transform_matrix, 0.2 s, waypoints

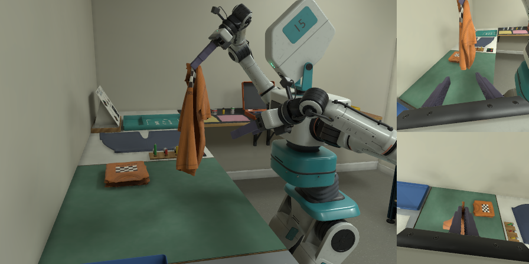R 475 -67 1348, 69 0 -72, 1 -100 0, 8. L 361 236 1159, 42 -77 -48, -88 -48 0, 79. Base. Camera 677 1196 1416, -17 -95 -25, -99 17 1
right matrix: 0.719 0.007 0.695 0.475 0.009 -1.000 0.002 -0.067 0.695 0.005 -0.719 1.348; gripper: 0.008
left matrix: 0.229 -0.877 0.422 0.361 -0.416 -0.480 -0.772 0.236 0.880 0.001 -0.475 1.159; gripper: 0.079
base: 0.000 0.000 0.000

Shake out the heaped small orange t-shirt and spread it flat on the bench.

right matrix: 0.766 -0.001 0.642 0.455 -0.001 -1.000 -0.001 -0.061 0.642 0.000 -0.766 1.328; gripper: 0.004
left matrix: 0.278 -0.855 0.438 0.364 -0.433 -0.518 -0.738 0.237 0.857 0.016 -0.514 1.155
